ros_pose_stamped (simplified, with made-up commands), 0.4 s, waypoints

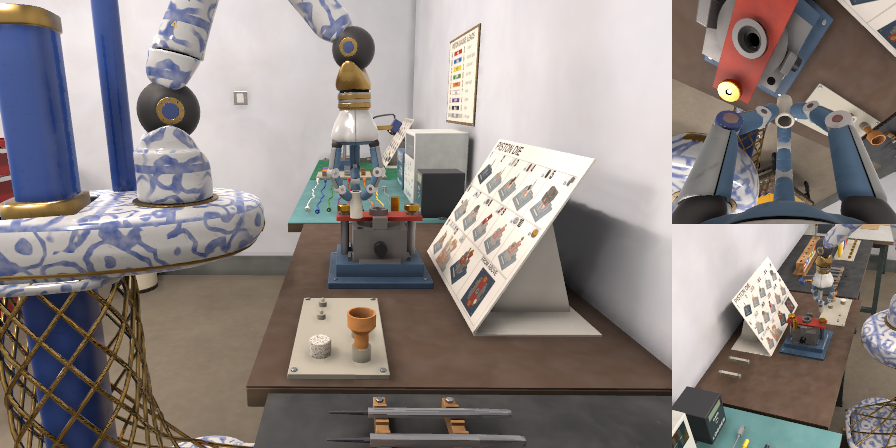R 390 -117 182, 2 -1 -100, -23 -97 0, 17, tips 0 -15 147, 15 8 146, -15 9 146. Base. Camera 156 -967 337, 22 95 -24, 97 -23 -1
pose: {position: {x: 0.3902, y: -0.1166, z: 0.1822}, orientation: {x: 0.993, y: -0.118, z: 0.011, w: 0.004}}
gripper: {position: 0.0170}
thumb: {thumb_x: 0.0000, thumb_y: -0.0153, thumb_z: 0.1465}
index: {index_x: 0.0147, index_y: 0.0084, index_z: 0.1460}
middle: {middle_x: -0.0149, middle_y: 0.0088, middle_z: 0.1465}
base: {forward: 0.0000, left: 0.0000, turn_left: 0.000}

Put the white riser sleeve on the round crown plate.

pose: {position: {x: 0.4489, y: -0.0624, z: 0.2066}, orientation: {x: 0.999, y: -0.039, z: 0.013, w: -0.003}}
gripper: {position: 0.0025}
thumb: {thumb_x: 0.0000, thumb_y: -0.0064, thumb_z: 0.1427}
index: {index_x: 0.0039, index_y: 0.0026, index_z: 0.1405}
middle: {middle_x: -0.0040, middle_y: 0.0020, middle_z: 0.1407}
base: {forward: 0.0001, left: -0.0001, turn_left: 0.000}
